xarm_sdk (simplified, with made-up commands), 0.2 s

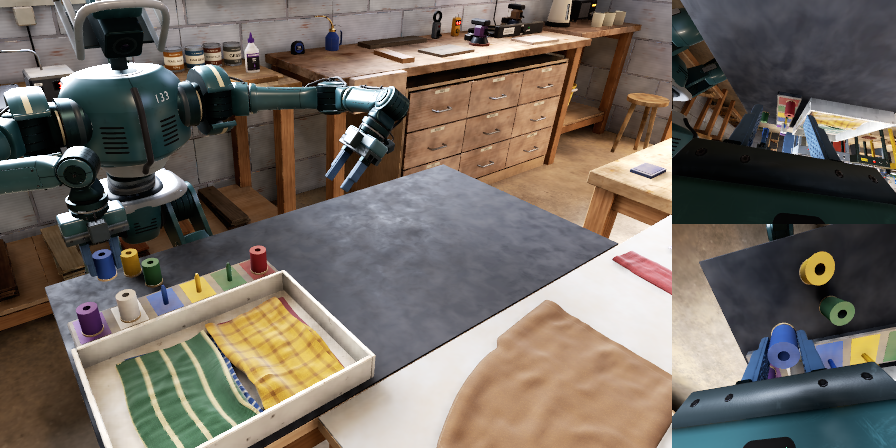R 401 -183 85, 0 0 -100, -1 100 1, 36. L 479 325 170, -7 -64 -76, 100 -10 0, 58. Base. Camera 1314 -293 651, -70 51 -50, 58 81 2
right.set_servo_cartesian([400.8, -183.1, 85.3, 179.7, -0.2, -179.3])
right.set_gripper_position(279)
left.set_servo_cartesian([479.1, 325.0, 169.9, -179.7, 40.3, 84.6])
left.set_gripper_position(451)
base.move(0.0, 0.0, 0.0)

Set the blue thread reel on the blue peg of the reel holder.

right.set_servo_cartesian([412.0, -174.4, 111.0, 179.8, -0.3, -179.3])
right.set_gripper_position(227)
left.set_servo_cartesian([479.3, 324.8, 170.0, -179.7, 40.3, 84.6])
base.move(0.1, -0.1, 0.0)
